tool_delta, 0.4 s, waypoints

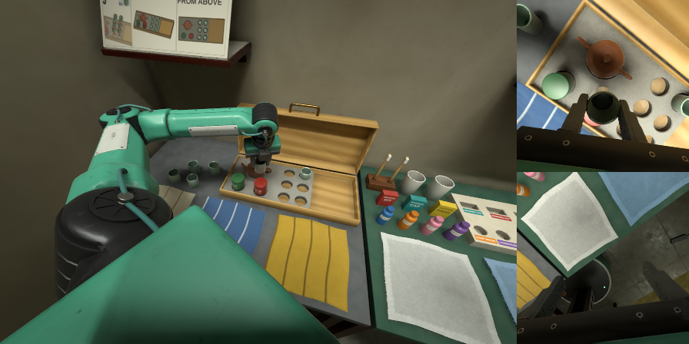R 534 323 52, 0 100 0, 73 0 -68, 110. L 6 489 519, -5 97 23, 98 1 19, 42. Base. Head 43 46. Camera 629, 0 72 70, 100 0 0

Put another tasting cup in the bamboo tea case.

R500500500 L519625543497500509498 B500500500
